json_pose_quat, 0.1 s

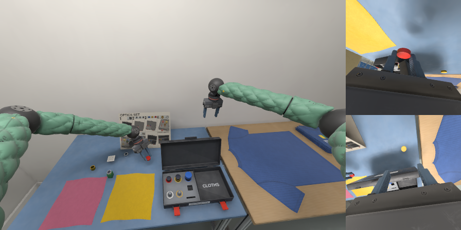R 880 -231 354, 0 0 -100, 12 -99 0, 69. L 737 194 90, -31 -44 -84, 82 -58 0, 33. Base. Camera 157 2 836, 83 2 -56, 2 -100 0
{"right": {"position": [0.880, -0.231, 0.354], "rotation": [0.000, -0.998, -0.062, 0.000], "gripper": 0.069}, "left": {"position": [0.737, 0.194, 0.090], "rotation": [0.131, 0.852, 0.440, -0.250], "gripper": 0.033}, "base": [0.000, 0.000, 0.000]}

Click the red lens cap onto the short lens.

{"right": {"position": [0.880, -0.230, 0.354]}, "left": {"position": [0.720, 0.210, 0.094], "rotation": [0.149, 0.812, 0.510, -0.243], "gripper": 0.020}}
